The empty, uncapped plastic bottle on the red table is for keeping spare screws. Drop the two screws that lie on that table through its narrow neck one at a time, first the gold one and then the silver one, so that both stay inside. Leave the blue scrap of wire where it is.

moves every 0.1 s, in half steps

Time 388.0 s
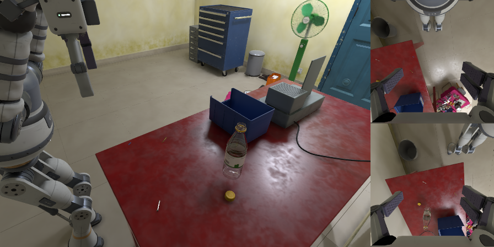C536 R454541344500600500461500592120e406515379 L412540436500600499461501592120e365515474

hold
R502502500
R514512506498496502500
R532532513494492502500e512508508
R553554524492486504500e516512511
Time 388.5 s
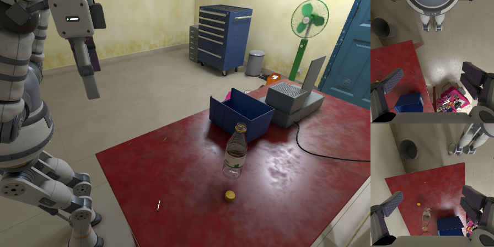C536 R457544345499600498459501591120e407516379 L412540436500600499461501592120e365515474

R569576536490480504500e523516515
R582598551488476504500e529522519
R589620571488470504500e531528525
R587638593492466502500e533532529
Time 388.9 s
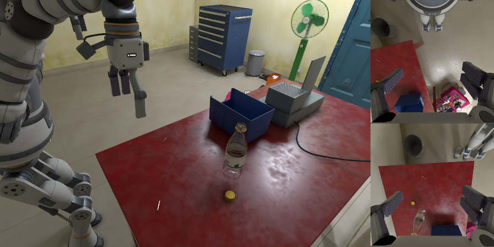C536 R472563355495599490444506583120e413521383 L412541436500600499461501592120e366515474

R578648611496462500500e531532529
R563660630500460500500e529536531
R543660643504458498500e525534529
R521652649510460498500e521534527
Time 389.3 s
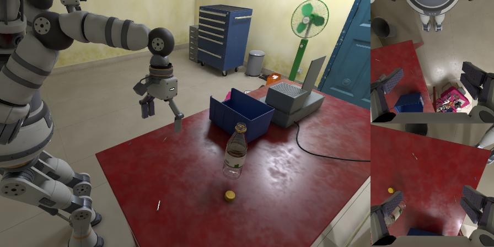C536 R485594379497599487424506565120e420529389 L412540436500600500461501592120e365515474

R501636646514464498500e517530523
R487614637516470497500e513526520
R478588617516476497500e507518516
R475568593514482498500e506514510
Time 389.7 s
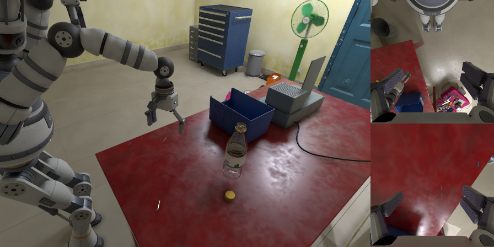C536 R483618406499600494412502547120e423535394 L412541436500600499461501592120e366515474

R482540563512488498500
R491520530508494500500
hold
hold
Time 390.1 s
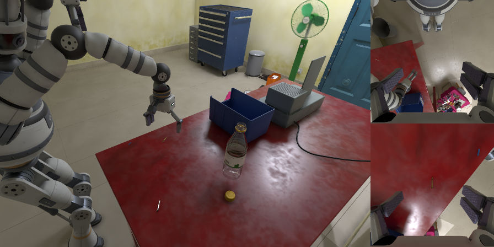C536 R481624415500600499409500542120e423536395 L412540436500600499461501592120e365515474

R500502500502500500460
R500508500500500500460
R500516500500500500460
R500526500
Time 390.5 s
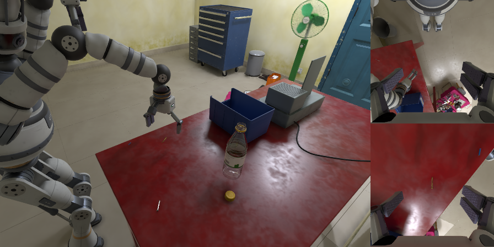C536 R481625415500600500409500542119e424537395 L412540436500600499461501592120e365515474

R500532500500500500460
R502534500500500500460
R502532500500500500460
R500526500500500500460
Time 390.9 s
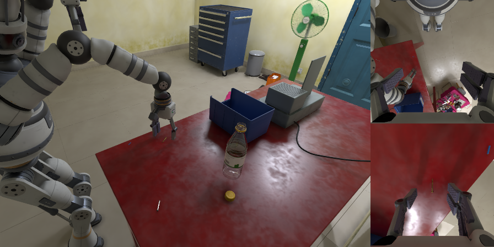C536 R481632415500600500409500542058e426540396 L412540436500600499461501592120e365515474

R500518500500500500464
R500516500
R500514500
R500510500
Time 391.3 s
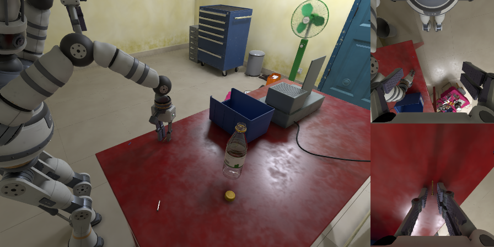C536 R481635415500600500409500542022e427541396 L412540436500600499461501592120e365515474

R500510500500500500500
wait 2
R500510500500500500490
R500510500500500500490
R500510500500500500490
hold
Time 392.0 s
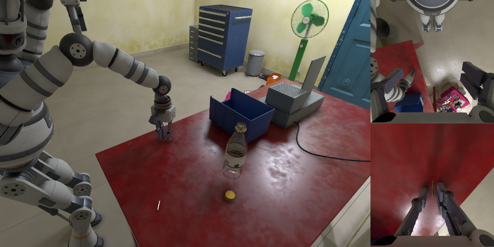C536 R481635415500600500409500542021e427541396 L412541436500600499461501592120e366515474

hold
R500508500500500500493
hold
hold
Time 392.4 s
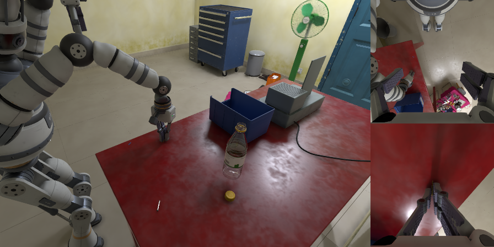C536 R481635415500600500409500542005e427541396 L412541436500600499461501592120e366515474

hold
R500496500500500500497
R500484500
R500470498508502494500
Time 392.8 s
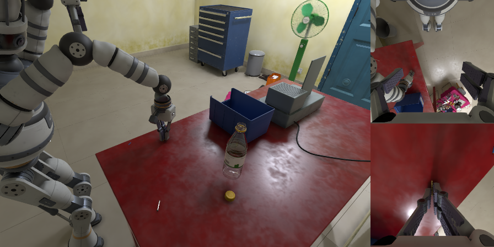C536 R481633415500600500409500543004e427541396 L412540436500600499461501592120e366516474

R502462496516504487500
R507442484523506481500
R517422473527508479500
R527414463531510477500
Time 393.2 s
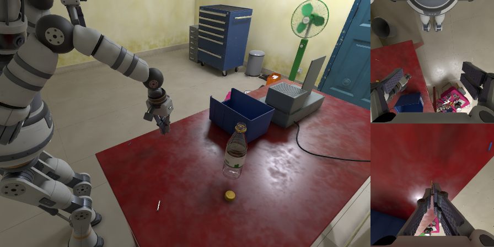C536 R483620411514598517412504547004e422529386 L412540436500600499461501592120e365515473

R532418455531510475500
R538428449531508475500
R542432448531508477500e485474406
R540444451527508479500e483482461
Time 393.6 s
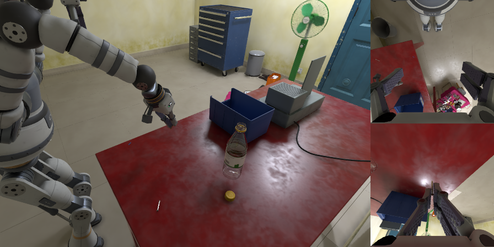C536 R491605401532587537416508554004e418520366 L412540436500600499461501592120e365515474

R538452455523508481500e480486513
R540456457523508479500e487494524
R548450452527508477500e498500500
R554448442529508475500e507504472
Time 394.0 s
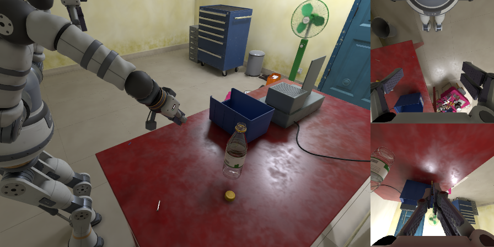C536 R500595391546574549421509560004e415519367 L412541437500600499461501592120e366515474

R558446440531508473500e514508449
R560452442531510473500e520514435
R562456442533510475500e524520439
R566456442533510475500e532528457
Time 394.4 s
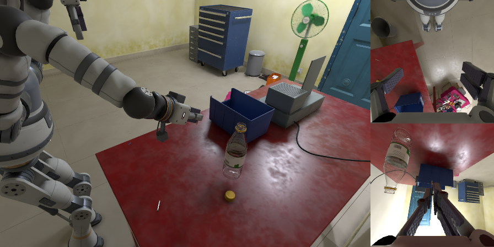C536 R512585379560552560426508567004e419521356 L412540436500600499461501592120e365515474

R570460443533510473500e537536459
R572462449531510473500
R576466451533510473500
R579470459533510473500
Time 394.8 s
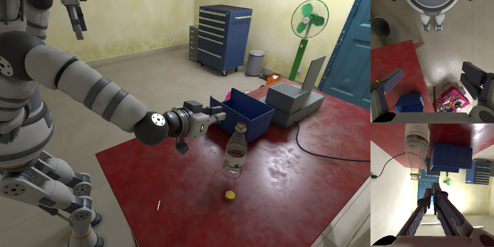C536 R527578369571526565432505573004e427530346 L412540436500600499461501592120e365515474

R577482473533510475500
R568490488531510477500
R548500500525508481500
R528504507517506485500
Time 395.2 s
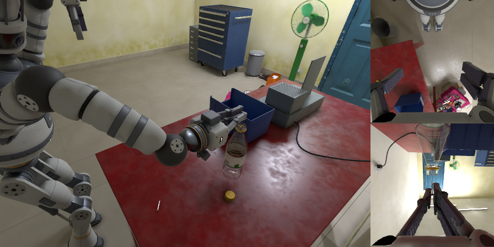C536 R539576366577503564436501577004e435543339 L412540436500600499461501592120e365515474

hold
hold
R500500502
hold
hold
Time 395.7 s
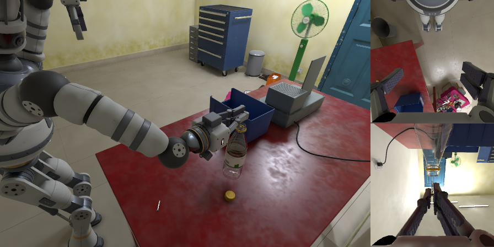C536 R540576367578500563437500578004e436545339 L412540436500600499461501592120e365515474

R500506502
R498514502
R498516500
R500514500500500500516
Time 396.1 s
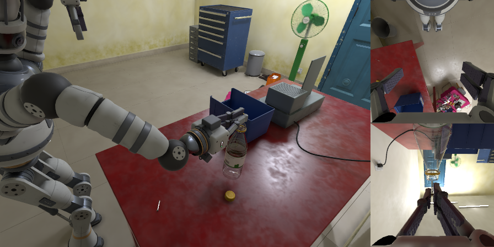C536 R540579367578500563437500578004e436546339 L412540436500600499461501592120e365515474

R500508500
hold
hold
hold
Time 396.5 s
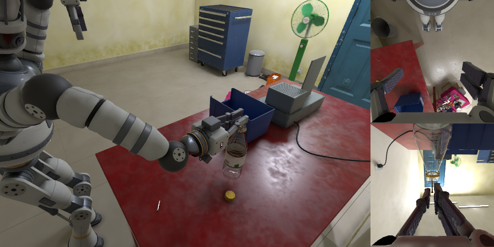C536 R540579367578500563437500578016e437547339 L412540436500600499461501592120e365515474

hold
hold
hold
hold
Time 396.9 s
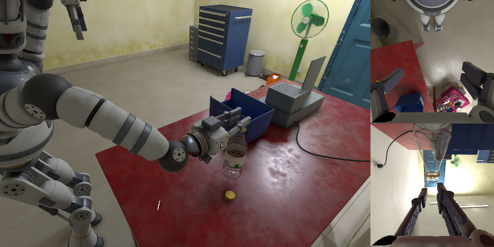C536 R540579367578500563437500578022e437547339 L412540436500600499461501592120e365515474

hold
R492498494492496504500
R482496487484494509500
R461494473476490513500e478460505
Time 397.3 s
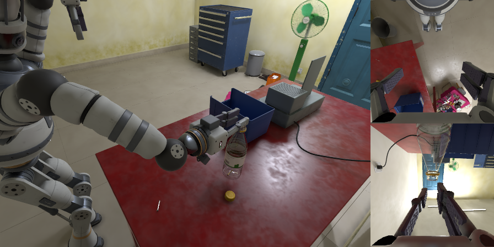C536 R537579365576508565435503576022e435544338 L412540436500600499461501592120e365515474

R445498466471486517500
R437506462469486517500
R435512462467486519500
R435520464467484519500
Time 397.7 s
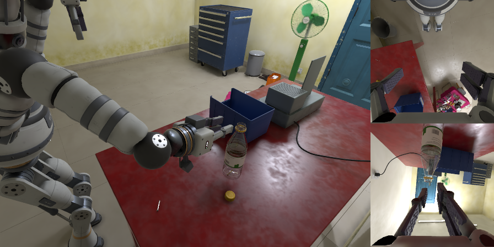C536 R525580357567531567427511568022e429535339 L412540436500600499461501592120e366515474

R435522466467484519500
R437528470467484519500e489476530
R437532472465484519500e502482550
R439536476465484519500e510490560
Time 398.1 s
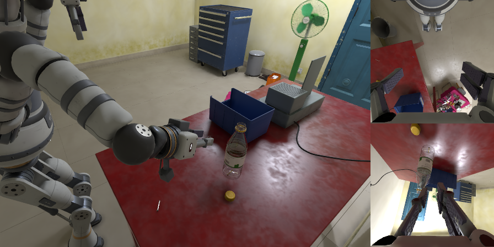C536 R512586351555554563419516556022e426530345 L412540436500600500461500592120e366515473

R439538476467484519500e508494554
R441542478467484521500e505496542
R443544478467484521500e503496536
R445546480467484519500e505500536
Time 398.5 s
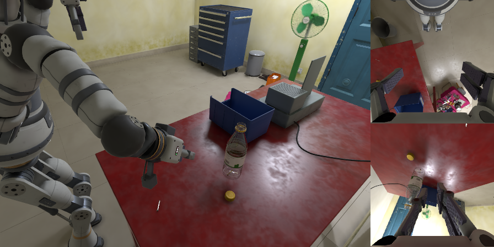C536 R500594346541574553412517544022e427528354 L412540436500600500461501592120e365515473

R445552482467484519500
R449556482465484521500
R453556484465484521500
R455562486465484519500
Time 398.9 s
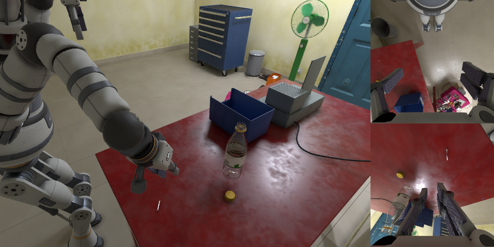C536 R490605342525590537406514531022e428529361 L412540436500600500461501592120e365515473

R460566487467484519500
R468568491467484519500e522530551
R474568493467486519500e526540557
R480566497467486519500e522540555
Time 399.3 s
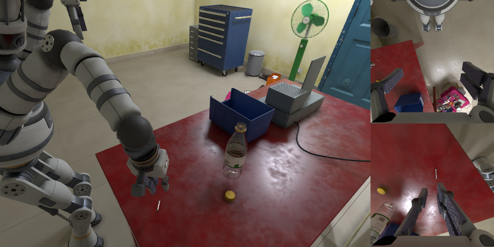C536 R483619340510598516402507518022e432534371 L412541436500600500461500592120e365515473

R488558498469486519500e520540545
R496542500475488515500
R498528502482492509500
R500512502490496504500
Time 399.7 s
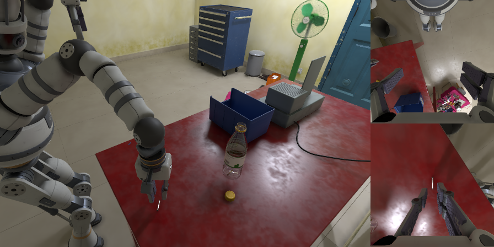C536 R482627340500600501400500510022e435541379 L412540436500600499461501592120e365515474

hold
hold
hold
R500514500
R500528500
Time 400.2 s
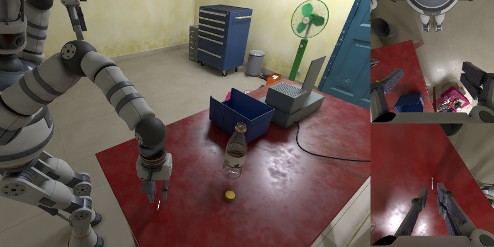C536 R482628340500600500400500510022e435542380 L412540436500600499461501592120e365515474

R500534500
R500530500500502500500
R500524500
R500518500
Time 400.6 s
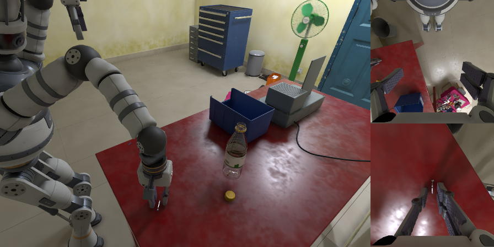C536 R482634340500600500401500511022e437545379 L412540436500600499461501592120e365515474

R500510500
R500508500
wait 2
R500508500500500500490
R500508500500500500490
R500508500500500500490
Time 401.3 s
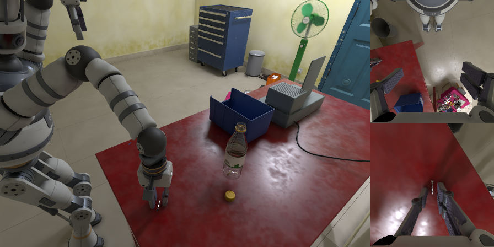C536 R482635340500600500401500511022e437545379 L412541437500600499461501592120e366515474

hold
hold
R500508500500500500484
hold
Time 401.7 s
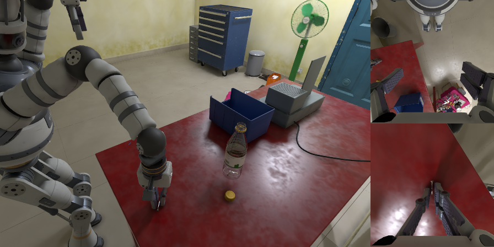C536 R482635340500600500401500511003e437545379 L412541437500600499461501592120e366515474

hold
R502502500
R502494500
R502482500
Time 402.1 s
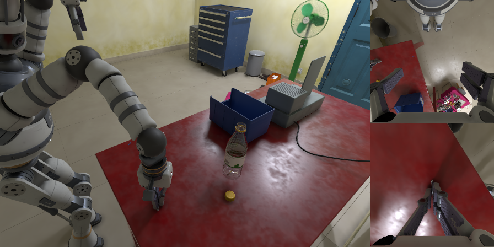C536 R482635340500600500401500511003e437545379 L412541436500600499461501592120e365515474

R500472500508502496500
R500466500516506491500e489472478
R506452500524510487500e485462463
R514432502529514485500e478454453
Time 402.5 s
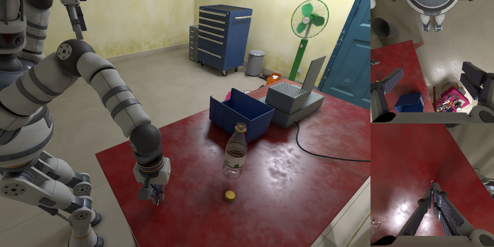C536 R483628340506599509401504515003e435539375 L412540436500600499461501592120e365515474

R520424505533514483500e476456447
R528424507533514481500e476462449
R534430509533514481500e478470451
R540430513533514481500e482476451
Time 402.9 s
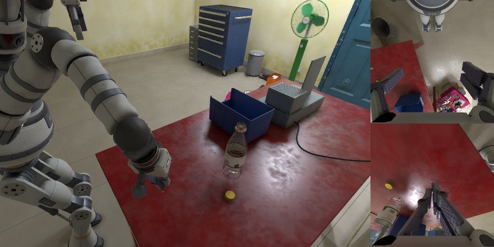C536 R488612342520593530404512526003e430531365 L412540436500600499461501592120e365515474

R543434515533514483500e486484450
R547438516533514481500e486488456
R549440518535516481500e489492458
R551444520535516481500e493496462
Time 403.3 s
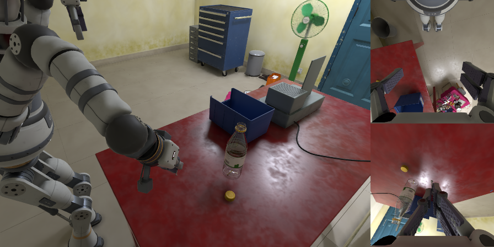C536 R497599345535581548409515539003e427529356 L412541436500600499461501592120e365515474

R555446522533514481500
R557448522533514481500
R559452524533516481500
R559454524533516479500
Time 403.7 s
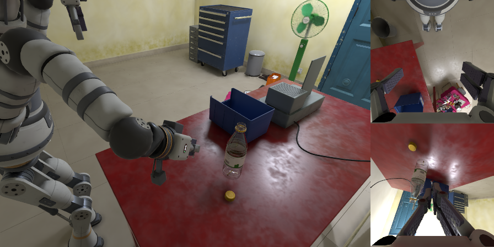C536 R509588350549562561416515552003e427529349 L412541436500600499461501592120e365515474

R561458526533516479500
R563460528533516481500e509516484
R565466530533516481500e516522489
R565470532533516481500
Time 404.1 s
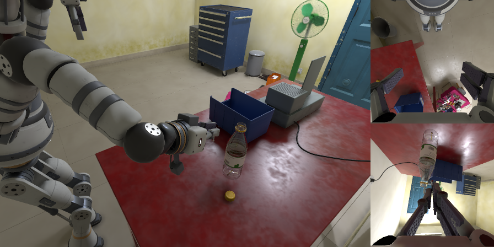C536 R521580356562540567424512563003e429533345 L412540436500600499461501592120e365515474

R567474536533516481500
R567480538533516481500
R561490538533516481500
R553498534531516481500
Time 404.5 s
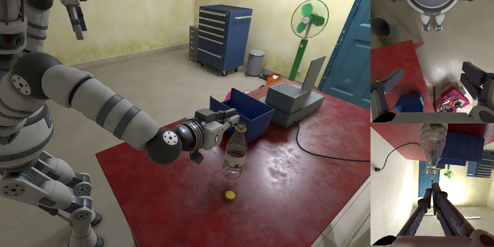C536 R534575363573515567432505573003e434539343 L412540436500600499461501592120e365515474

R539504525525512485500
R523508515518508491500
R508508508
R502506504502502498500
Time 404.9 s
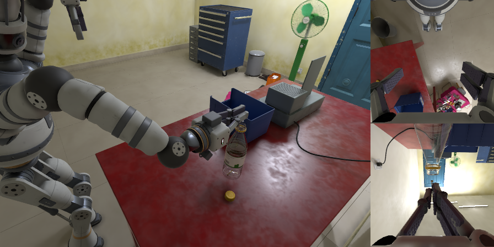C536 R540576367578500563437500578003e437545342 L412540436500600499461501592120e365515474

hold
hold
R500502502
hold
hold
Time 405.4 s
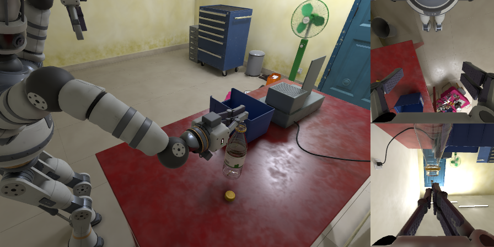C536 R540576367578500563437500578003e437545342 L412540436500600499461501592120e365515474

hold
R500502502
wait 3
R500506500
R500514498
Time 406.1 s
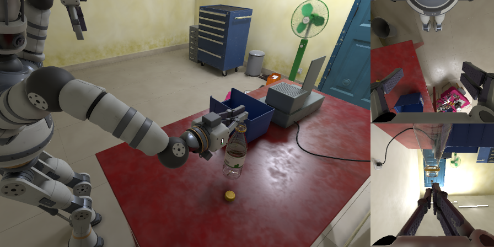C536 R540577367578500563437500578003e437545343 L412540436500600499461501592120e365515474

R500516498
R500514498500500500516
R500508500
hold
